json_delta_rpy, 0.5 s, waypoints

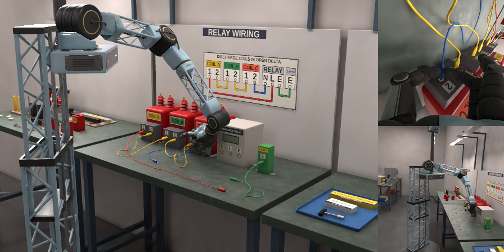R 532 436 56, -34 63 -69, -54 47 70, 5, tips 0 -13 159, 30 94 176, 0 16 160, -30 94 177. Base. Camera 459 -1898 763, 1 97 -24, 100 -1 0

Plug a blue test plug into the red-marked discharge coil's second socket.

{"arm": {"position": {"x": 5.8, "y": 4.7, "z": 2.8}, "rotation": {"roll": 0.1, "pitch": -0.1, "yaw": 0.1}, "grip": 0.00, "thumb": {"thumb_x": 0.0, "thumb_y": 22.8, "thumb_z": -17.1}, "index": {"index_x": 0.0, "index_y": 0.7, "index_z": -0.1}, "middle": {"middle_x": 0.0, "middle_y": -34.1, "middle_z": -27.0}, "ring": {"ring_x": 0.0, "ring_y": 0.4, "ring_z": -0.2}}, "base": {"forward": 0.1, "left": 0.0, "turn_left": 0.0}}
